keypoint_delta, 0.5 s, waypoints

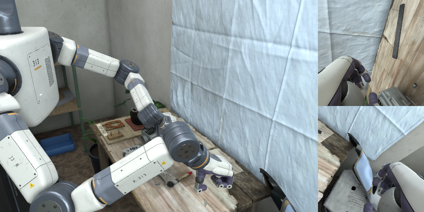R 146 510 553, 4 100 1, 91 -5 41, 22, tips 16 21 107, 17 73 108, 6 44 74, -10 40 66, -22 39 60. L 24 597 996, -22 77 60, -94 1 -35, 12, tips 17 -27 106, 17 -66 108, 7 -44 74, -10 -40 66, -22 -39 60. Base. Camera 764, 0 42 91, 100 0 0

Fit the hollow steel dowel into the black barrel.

R500500500496501498504501502t500500500i500500500m500500500r500500500l500500500 L499637524490491506497489512t500500500i501500500m500500500r500500500l500500499 B500500500
